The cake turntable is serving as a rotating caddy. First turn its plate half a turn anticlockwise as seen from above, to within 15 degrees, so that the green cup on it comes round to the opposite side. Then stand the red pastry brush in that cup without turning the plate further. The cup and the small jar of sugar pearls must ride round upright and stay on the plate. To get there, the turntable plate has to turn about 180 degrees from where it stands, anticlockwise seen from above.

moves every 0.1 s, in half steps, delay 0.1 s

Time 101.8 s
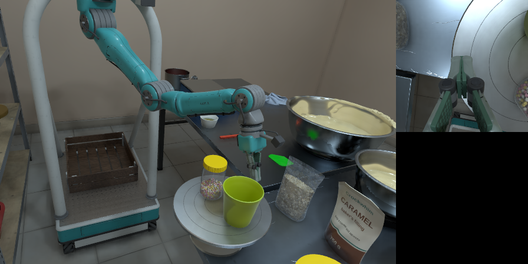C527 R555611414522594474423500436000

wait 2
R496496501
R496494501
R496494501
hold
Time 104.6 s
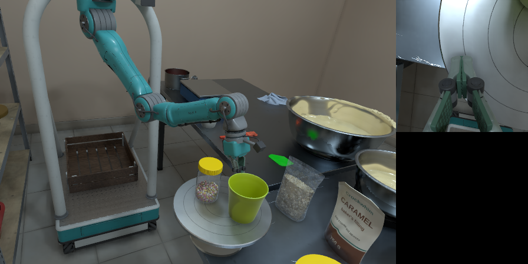C527 R543621423522594473423500436000

R428504517
R424504506
R423504498
R425504488
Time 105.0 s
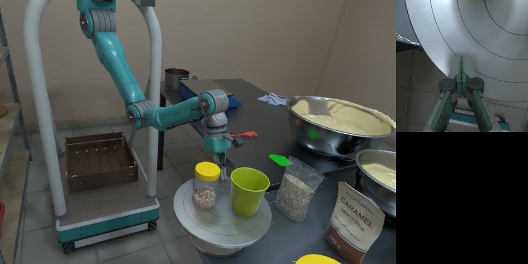C527 R530621425522594473423500436000

R426504480
R430504471
R435504461
R441504452
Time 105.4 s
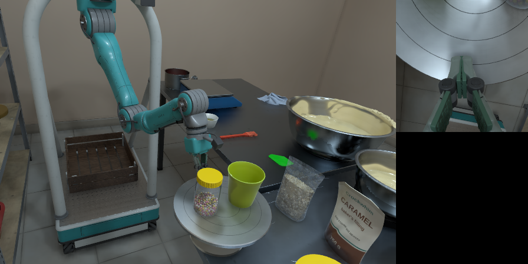C527 R515621419522594474423500436000

R448504447
R457502440
R464502435
R474502433
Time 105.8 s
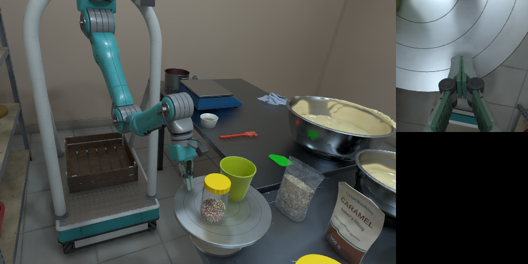C527 R504621405522594474423500436000

R483502430
R493502428
R501502429
R510502435
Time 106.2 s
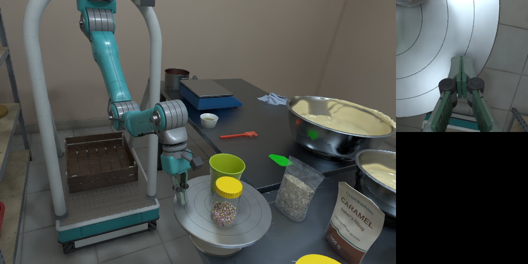C527 R502621390522594474423500436000

R518502440
R520502451
R520502461
R519502471
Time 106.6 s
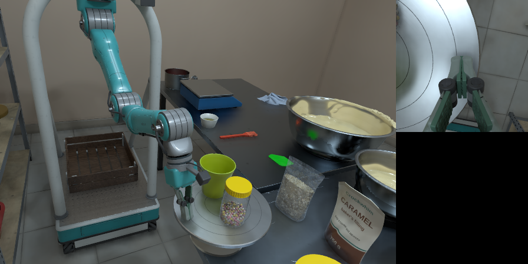C527 R507621378522594474423500436000

R516502478
R510502487
R505502493
hold
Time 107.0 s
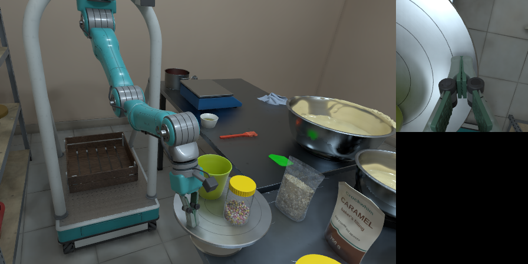C527 R510621374522594474423500436000

hold
hold
R498486502
R495466505498500500500
R491442519494498497500
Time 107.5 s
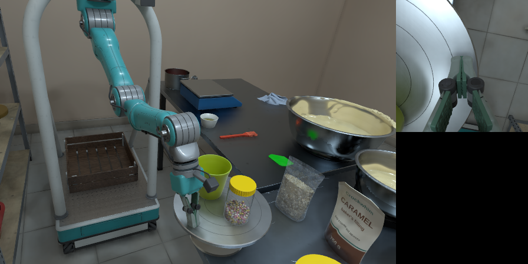C527 R510619374522594473423500436000

R484432536494496497500
R475422553494494497500
R471420566494492497500
R474422577492492499500
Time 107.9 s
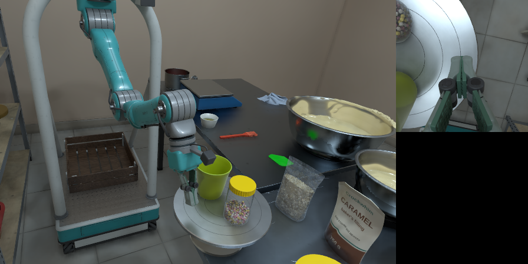C527 R506604383525592470425499434000

R481428584492490499500
R493442594494486499500
R508458603494484499500
R522478605494482497500
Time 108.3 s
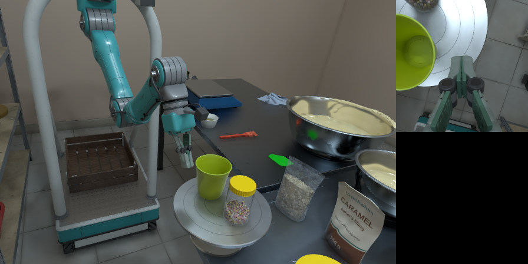C527 R503591399529590466430496429000

R534492607494480497500
R540502608494478497500
R542506606494478497500
R542506606494478497500
